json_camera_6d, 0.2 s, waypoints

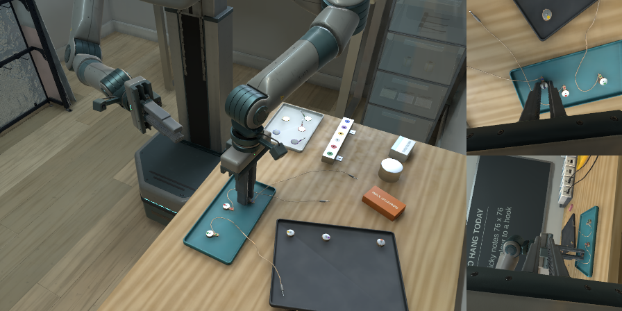R -127 -51 869, 66 50 -55, 1 74 68, 16. L 29 97 934, 0 74 67, -58 55 -60, 16. Camera 721, 0 -74 -67
{"right": {"position": [-0.127, -0.051, 0.869], "rotation": [-0.747, 0.453, -0.486, 0.008, 0.737, 0.676], "gripper": 0.016}, "left": {"position": [0.029, 0.097, 0.934], "rotation": [0.814, 0.389, -0.431, -0.581, 0.550, -0.600], "gripper": 0.016}}

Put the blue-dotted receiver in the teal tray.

{"right": {"position": [-0.127, -0.050, 0.868], "rotation": [-0.749, 0.452, -0.485, 0.009, 0.739, 0.674], "gripper": 0.016}, "left": {"position": [0.029, 0.097, 0.935], "rotation": [0.807, 0.394, -0.440, -0.590, 0.545, -0.596], "gripper": 0.000}}
